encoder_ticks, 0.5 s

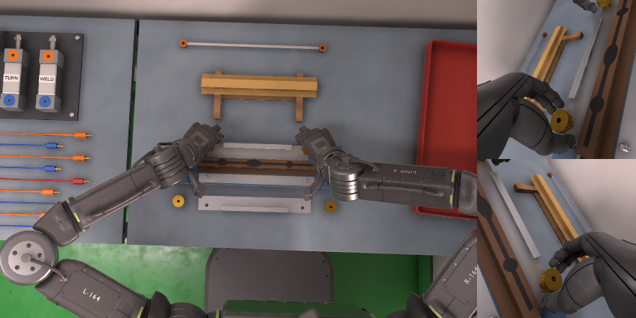R joints 117 34 -121 126 60 -50 78, 455 -42 69, -2 -1 -100, 88 47 -2, 36, tips 13 15 105, 20 63 106, 6 63 105, -8 34 55, -18 33 50. L joints 121 64 -128 127 77 -42 29, 454 187 70, -1 2 -100, -79 62 2, 35, tips 12 -15 104, 20 -63 106, 5 -63 105, -8 -34 55, -18 -33 50. Torso joints 599. Base. Camera 300 108 1240, 11 1 -99, 3 -100 0
3374,2430,670,3477,2736,1476,2934,36,13,15,105,20,63,106,6,63,105,-8,34,55,-18,33,50,3428,2780,590,3494,2929,1571,2381,35,12,-15,104,20,-63,106,5,-63,105,-8,-34,55,-18,-33,50,599,0,0,2048

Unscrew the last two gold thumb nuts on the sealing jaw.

3454,2127,624,3340,3033,1146,3654,32,13,18,105,20,59,106,6,61,105,-8,34,55,-18,33,49,3219,2686,807,3186,3547,1282,1197,32,12,-17,104,20,-60,106,5,-61,105,-8,-34,55,-18,-33,50,600,0,0,2048
